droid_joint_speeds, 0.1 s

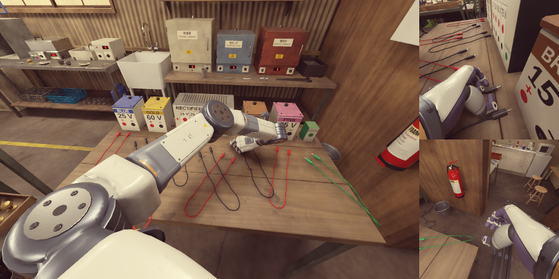R joints 113 66 -89 126 -115 95 -58, 524 -289 303, 42 28 -86, 55 -84 0, 22, tips 15 29 124, 21 65 126, 4 65 125, -12 66 122, -28 68 109. L joints 86 11 -124 46 -101 96 2, 669 295 -4, 37 35 -86, 70 -72 0, 11, tips 18 -28 106, 18 -66 107, 6 -43 75, -10 -40 66, -22 -39 60. Torso joints 667. Base. Head 39 41. Camera 114 52 547, 59 47 -66, 62 -78 0

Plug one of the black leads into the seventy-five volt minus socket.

[0.00, 0.00, 0.00, 0.00, 0.00, 0.00, 0.00, 0.78, 0.000, 0.000, 0.000, 0.000, 0.000, 0.000, 0.000, 0.000, 0.000, 0.000, 0.000, 0.000, 0.000, 0.000, 0.000, 0.00, 0.00, 0.00, 0.00, 0.00, 0.00, 0.00, 0.88, 0.000, 0.000, 0.000, 0.000, 0.000, 0.000, 0.000, 0.000, 0.000, 0.000, 0.000, 0.000, 0.000, 0.000, 0.000, 0.000, 0.000, 0.000, 0.00, 0.00, 0.00]
